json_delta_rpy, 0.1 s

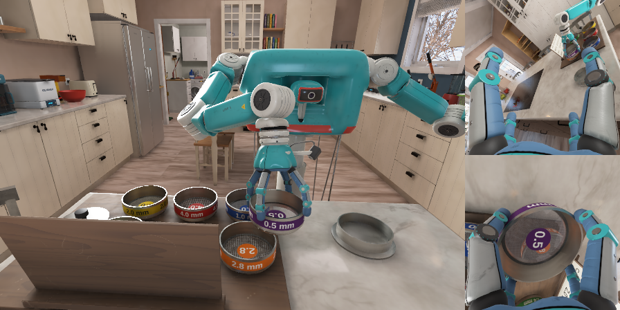R 574 -132 103, 31 7 -95, 81 -54 22, 111, tips 0 -63 125, 62 0 124, 0 61 124, -62 0 124. L 416 401 339, 47 -88 -9, -88 -47 -3, 126, tips 0 73 123, 73 0 123, 0 -73 123, -73 0 123. Base. Camera 1006 -192 375, -93 -7 -35, -7 100 0

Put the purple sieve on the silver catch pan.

{"right": {"position": {"x": -5.1, "y": 23.2, "z": -0.3}, "grip": 0.77, "index": {"index_x": -0.7, "index_y": -1.0, "index_z": 0.2}, "ring": {"ring_x": 0.0, "ring_y": -1.0, "ring_z": 0.2}}}
